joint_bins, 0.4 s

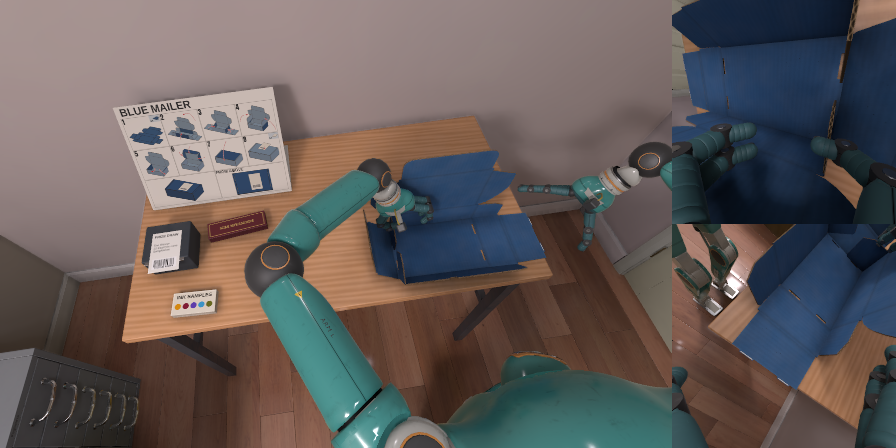R joints 70 78 -51 93 116 -71 -17, 507 -259 95, 0 54 -84, 74 56 36, 126, tips 0 -102 126, 12 102 129, -12 99 133. L joints 102 55 -85 83 116 -59 -49, 561 75 86, -1 -45 -89, 3 89 -45, 52, tips 0 35 131, 12 -35 134, -12 -34 134. Torso joints 433. Base. Camera 103 294 880, 52 -3 -85, -14 -99 -5

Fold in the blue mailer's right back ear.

104 128 137 115 162 144 135 255 128 128 128 128 128 128 128 128 128 128 128 128 128 128 128 128 129 128 127 127 128 128 128 128 128 128 128 128 128 128
